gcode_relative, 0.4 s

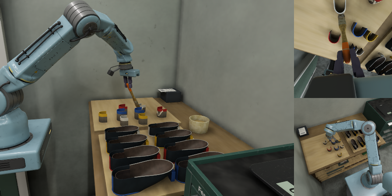R 568 205 181, 11 2 -99, 60 -80 5, 16. Camera 357 -820 416, 29 92 -28, 96 -29 3

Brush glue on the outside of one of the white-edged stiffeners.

G91 G1 X-6.0 Y35.6 Z0.9 A2.8 B1.3 C-23.4 S0.0
